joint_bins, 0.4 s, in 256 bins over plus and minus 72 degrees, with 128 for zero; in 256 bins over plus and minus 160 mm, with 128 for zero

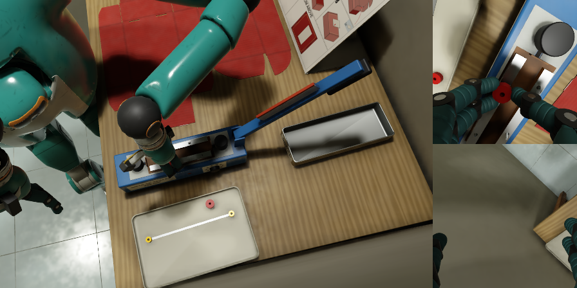R joints 121 41 -83 110 101 -107 -18, 391 -91 285, 20 -43 -88, -27 84 -48, 126, tips 0 -75 146, 12 74 147, -12 74 147. L joints 75 65 -66 125 -97 86 -101, 370 183 101, 1 0 -100, -100 -6 -1, 11, tips 0 14 145, 12 -14 146, -12 -14 146. Torso joints 474. Base. Camera 643 172 829, -30 17 -94, 58 81 -5

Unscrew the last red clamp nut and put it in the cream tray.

128 128 128 128 128 128 128 255 128 128 128 128 128 128 128 128 128 127 127 130 128 128 131 209 0 128 128 128 128 128 128 128 128 128 128 128 128 128
